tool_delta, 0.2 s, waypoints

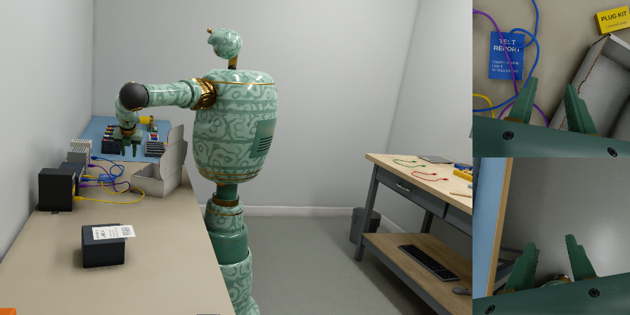R -107 494 2279, -25 90 36, 83 1 55, 37. L -409 482 1642, -4 90 43, 100 1 8, 35. Base. Camera 627, 3 26 96, 99 -11 0

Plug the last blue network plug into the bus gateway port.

R500500500 L473519498491500518500 B500500500
